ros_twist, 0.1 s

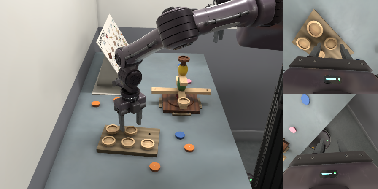R 215 -429 172, 0 0 -100, -42 -91 0, 43. L 472 276 55, 0 0 -100, -64 -77 0, 63. Base. Camera 166 1192 764, 24 -83 -51, -96 -28 1

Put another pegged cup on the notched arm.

right_twist: {linear: {x: 0.000, y: 0.000, z: 0.000}, angular: {x: 0.00, y: 0.00, z: 0.00}}
right_gripper: {position: 0.043}
left_twist: {linear: {x: 0.000, y: -0.002, z: -0.037}, angular: {x: 0.00, y: 0.00, z: 0.00}}
left_gripper: {position: 0.063}
cmd_vel: {linear: {x: 0.000, y: 0.000}, angular: {z: 0.00}}
